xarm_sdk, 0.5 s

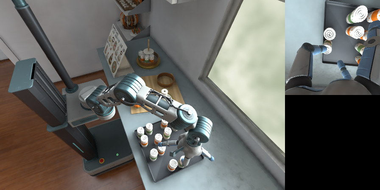R 438 -513 957, 0 0 -100, 60 80 0, 54, tips 0 -37 157, 124 0 138, 0 36 158, -124 0 138. Base. Camera 178 -647 1683, 21 59 -78, 93 -36 -2
arm.set_servo_cartesian([438.2, -513.4, 957.0, 179.9, -0.1, 143.0])
arm.set_gripper_position(285)
arm.move_thumb(0.0, -36.5, 157.4)
arm.move_index(123.7, 0.0, 138.0)
arm.move_middle(0.0, 36.3, 157.8)
arm.move_ring(-123.8, 0.0, 138.4)
base.move(0.0, 0.0, 0.0)

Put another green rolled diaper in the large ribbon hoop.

arm.set_servo_cartesian([433.5, -537.6, 955.7, 179.9, -0.1, 143.5])
arm.set_gripper_position(287)
arm.move_thumb(0.0, -36.6, 157.3)
arm.move_index(123.5, 0.0, 138.6)
arm.move_middle(0.0, 37.0, 157.7)
arm.move_ring(-123.4, 0.0, 138.6)
